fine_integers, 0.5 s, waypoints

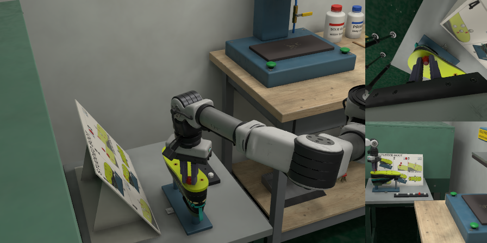R 632 230 961, 0 0 -100, 98 18 0, 15. Base. Camera 125 1052 1717, 46 -72 -51, -85 -52 -3
63226,22998,96147,20047,24125,6,1546,0,0,0

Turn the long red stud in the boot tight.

63273,23041,96094,30363,8181,62,46,-2,-11,-1
